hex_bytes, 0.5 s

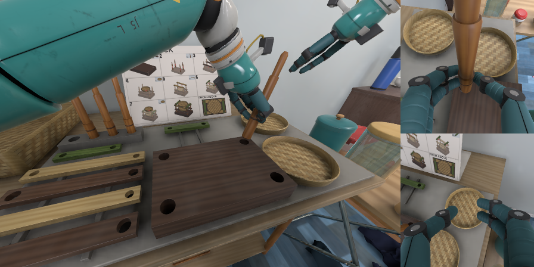R 280 47 418, -37 77 52, 81 0 59, 29, tips 0 -24 146, 12 23 147, -12 23 147. L 130 135 287, 56 80 20, 34 0 -94, 17, tips 0 16 145, 12 -17 146, -12 -18 146. Base. Head -16 33. Camera 264, 0 55 84, 100 0 0

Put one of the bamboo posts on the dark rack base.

800800800800800800C358008008008008008008008008007D47F18508167BF81BFB0800800800800800800800800800800800800800800
